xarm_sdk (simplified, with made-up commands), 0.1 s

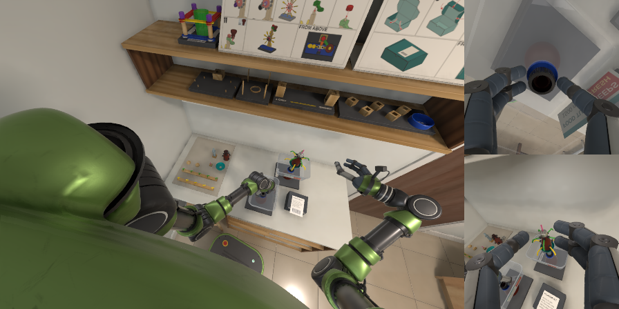R 602 -223 496, 72 61 -34, 61 -79 -12, 32, tips 0 -25 145, 12 24 147, -12 24 147. L 478 21 123, -1 1 -100, 66 -75 -1, 40, tips 0 29 145, 12 -28 147, -12 -28 146. Base. Camera 95 33 1060, 48 26 -83, 48 -88 0
right.set_servo_cartesian([601.8, -222.7, 496.5, -161.0, -68.9, 19.8])
right.set_gripper_position(218)
right.move_thumb(0.0, -25.3, 145.4)
right.move_index(11.5, 24.1, 146.5)
right.move_middle(-11.5, 24.1, 146.5)
left.set_servo_cartesian([478.1, 21.2, 123.4, -179.2, 0.0, 41.2])
left.set_gripper_position(271)
left.move_thumb(0.0, 29.2, 145.3)
left.move_index(11.5, -28.3, 146.7)
left.move_middle(-11.5, -27.9, 146.2)
base.move(0.0, 0.0, 0.0)

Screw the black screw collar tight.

right.set_servo_cartesian([601.9, -222.7, 496.4, -161.2, -68.9, 20.1])
right.set_gripper_position(221)
right.move_thumb(0.0, -25.2, 145.0)
right.move_index(11.5, 24.4, 146.6)
right.move_middle(-11.5, 24.4, 146.6)
left.set_servo_cartesian([480.0, 18.7, 123.8, -180.2, -0.1, 56.2])
left.set_gripper_position(209)
left.move_thumb(0.0, 24.2, 145.3)
left.move_index(11.5, -23.3, 146.7)
left.move_middle(-11.5, -23.9, 146.2)
base.move(0.2, 0.1, 0.0)
